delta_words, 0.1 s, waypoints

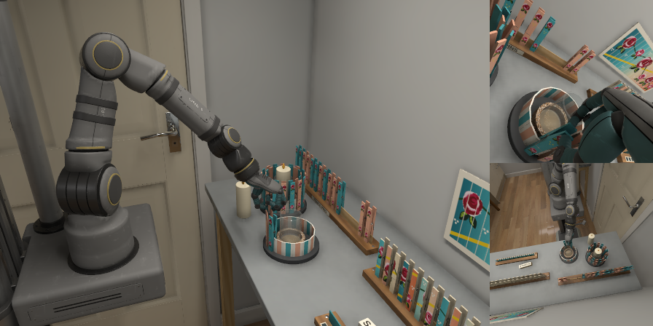R 51 531 834, 0 100 0, 97 0 -23, 5, tips 15 26 91, 16 50 93, 5 38 53. Base. Camera 634, -1 43 90, 100 2 0

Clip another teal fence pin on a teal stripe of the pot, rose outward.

R up 1 open 1t500499499i500501499m500500500 B501499500
